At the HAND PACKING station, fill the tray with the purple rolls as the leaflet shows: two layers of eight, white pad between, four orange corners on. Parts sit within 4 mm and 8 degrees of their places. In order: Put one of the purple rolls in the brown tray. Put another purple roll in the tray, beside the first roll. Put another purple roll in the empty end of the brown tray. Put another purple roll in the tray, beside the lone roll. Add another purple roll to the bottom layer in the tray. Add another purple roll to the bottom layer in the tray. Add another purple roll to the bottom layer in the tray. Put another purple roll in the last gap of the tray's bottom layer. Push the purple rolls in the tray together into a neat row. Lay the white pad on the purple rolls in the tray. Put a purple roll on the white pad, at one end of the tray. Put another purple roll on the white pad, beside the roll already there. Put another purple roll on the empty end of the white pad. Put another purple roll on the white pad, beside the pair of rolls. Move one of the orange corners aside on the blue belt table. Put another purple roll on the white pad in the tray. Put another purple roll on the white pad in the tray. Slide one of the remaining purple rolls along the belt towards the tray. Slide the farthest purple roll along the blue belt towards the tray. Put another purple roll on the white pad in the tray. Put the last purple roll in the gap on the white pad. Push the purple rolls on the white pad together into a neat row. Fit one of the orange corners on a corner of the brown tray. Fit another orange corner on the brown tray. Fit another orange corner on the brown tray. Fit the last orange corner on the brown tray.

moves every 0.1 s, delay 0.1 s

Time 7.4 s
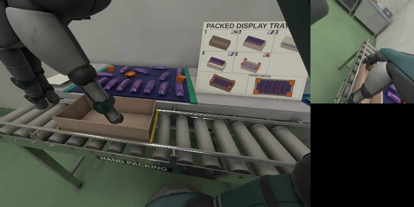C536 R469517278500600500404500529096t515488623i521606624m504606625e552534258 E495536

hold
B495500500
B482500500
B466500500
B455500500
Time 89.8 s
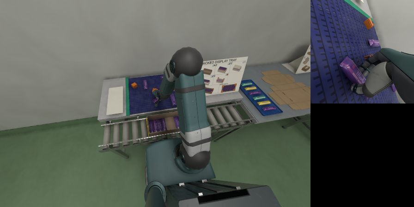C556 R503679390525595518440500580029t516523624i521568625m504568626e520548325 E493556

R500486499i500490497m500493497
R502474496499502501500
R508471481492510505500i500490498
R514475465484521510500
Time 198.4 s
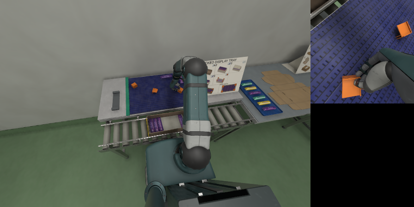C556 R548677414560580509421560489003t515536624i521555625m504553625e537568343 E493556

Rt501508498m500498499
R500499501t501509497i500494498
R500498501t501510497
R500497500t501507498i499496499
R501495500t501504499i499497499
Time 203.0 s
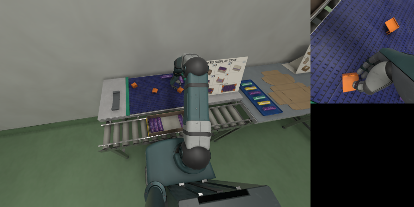C556 R549672415560580499420560502018t515530624i521563625m505563625e537568343 E493556

R499510499
R499504499
R500501500
hold
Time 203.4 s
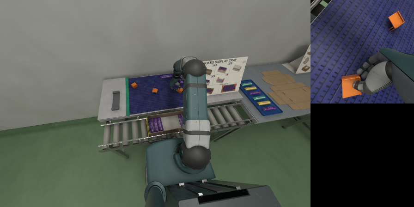C556 R548677415560580498420560502018t515530624i521563625m505563625e537570344 E493556

Rt500506500i500495500m500496500
hold
Ri500495500m500496500
Rt500499500i501500500m500495500
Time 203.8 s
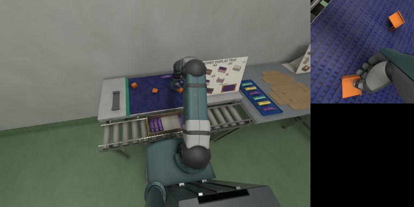C556 R549677415560580498420560502011t515533625i521560626m505560625e537570344 E493556

hold
Rm499495500
Ri499501500m499495500
Ri499500500m500495500
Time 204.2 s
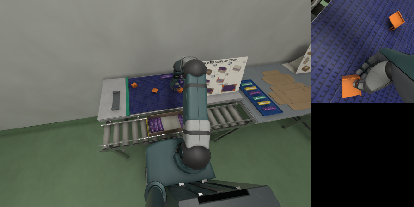C556 R549677415560580498420560502010t515532625i522560626m504555625e537570344 E493556

Rt501505499i499497500m500500499
Rt501509498i500495499m500501499
hold
Ri500495498m500499500
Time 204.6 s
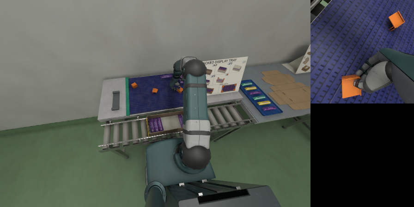C556 R549677415560580498420560502005t515535624i521558625m504553624e537570344 E493556

hold
hold
Rt501506498
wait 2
R500499500
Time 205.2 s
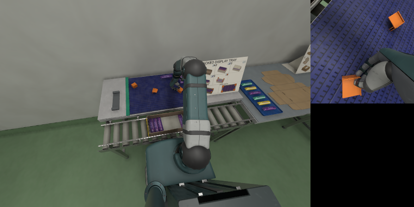C556 R549677415560580498420560502003t515536624i521557625m504552625e537570344 E493556

R500498500
R501497500
R501495500
R500488500m500498499
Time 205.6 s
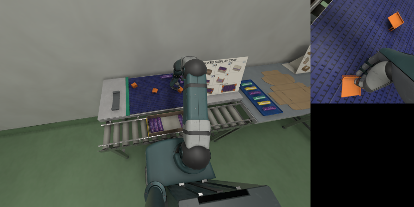C556 R549676415560580498420560502001t515538623i521556624m504552625e537570344 E493556

R499481500
R499483501
R499492501
R500505501t500503499
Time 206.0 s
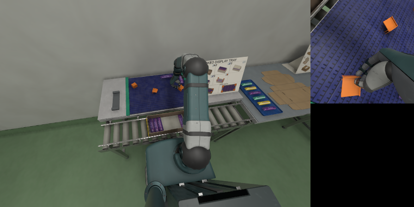C556 R548670416560580499420560502000t516539623i521556624m504552624e537567342 E493556

R500516500
R500517500
R500513500m501498499
R500506500
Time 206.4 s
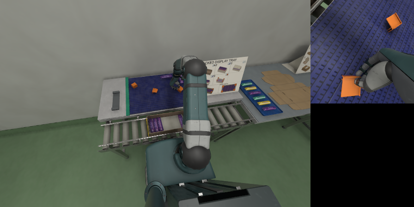C556 R548675415560580498420560502000t515539623i521556624m504552624e537569344 E493556

hold
hold
Rt499502500i500499500m500499500
Rt499500500i500501500m499500500
